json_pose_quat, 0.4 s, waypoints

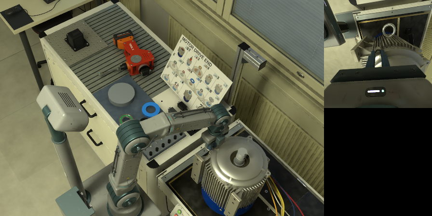R 453 -103 352, 0 -1 -100, 100 -5 0, 16. Base. Camera -273 -620 1798, 38 45 -81, 78 -63 2
{"arm": {"position": [0.453, -0.103, 0.352], "rotation": [0.003, 0.725, 0.689, -0.001], "gripper": 0.016}, "base": [0.000, 0.000, 0.000]}

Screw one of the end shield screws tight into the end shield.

{"arm": {"position": [0.454, -0.102, 0.351], "rotation": [0.003, 0.351, 0.936, -0.003]}}
